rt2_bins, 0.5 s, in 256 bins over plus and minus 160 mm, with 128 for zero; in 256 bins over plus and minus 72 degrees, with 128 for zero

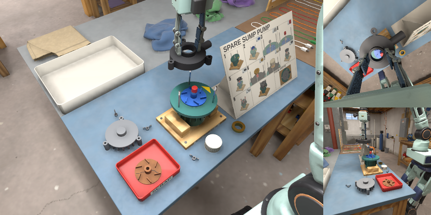R 544 -63 321, 2 0 -100, -23 -97 0, 50. Base. Camera 65 292 724, 57 -30 -76, -50 -87 -3

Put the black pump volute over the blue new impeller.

0 89 128 94 128 128 128 185 128 128 128
